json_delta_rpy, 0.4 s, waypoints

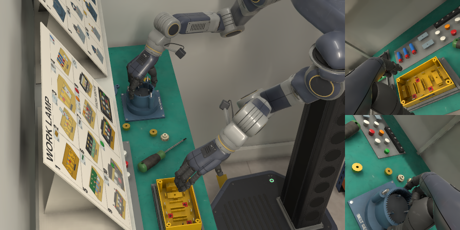R 473 -215 856, 0 0 -100, 91 42 0, 52, tips 15 1 124, 15 92 125, 7 43 74, -10 40 66, -21 39 60. L 426 247 939, 0 0 -100, -100 0 0, 96, tips 15 12 123, 21 -106 124, 4 -106 125, -13 -107 122, -28 -104 102. Base. Camera 794 1168 2146, -21 -68 -70, -96 27 3

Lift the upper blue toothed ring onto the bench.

{"right": {"position": {"x": 0.0, "y": 0.0, "z": 8.0}, "rotation": {"roll": 0.2, "pitch": 0.0, "yaw": 0.7}, "grip": 0.37, "thumb": {"thumb_x": 0.9, "thumb_y": 20.7, "thumb_z": 0.2}, "index": {"index_x": 1.0, "index_y": -19.0, "index_z": 0.0}, "middle": {"middle_x": 0.0, "middle_y": 0.0, "middle_z": -5.3}, "ring": {"ring_x": 0.1, "ring_y": -0.1, "ring_z": -5.3}, "little": {"little_x": 0.8, "little_y": 0.1, "little_z": -4.3}}, "left": {"position": {"x": -0.1, "y": 0.0, "z": 0.0}, "rotation": {"roll": 0.1, "pitch": 0.0, "yaw": 0.0}}, "base": {"forward": -0.1, "left": 0.1, "turn_left": 0.0}}
